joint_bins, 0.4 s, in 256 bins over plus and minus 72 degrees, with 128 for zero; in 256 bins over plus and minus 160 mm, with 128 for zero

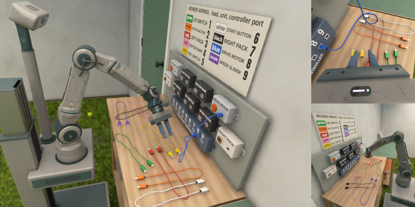R joints -14 12 -20 115 -51 43 96, 535 -163 942, 27 -61 -74, -91 -42 2, 30. Torso joints 374. Base. Camera 197 -908 1562, 29 83 -48, 95 -29 7

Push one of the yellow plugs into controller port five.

126 135 128 128 126 128 139 69 128 128 128 128
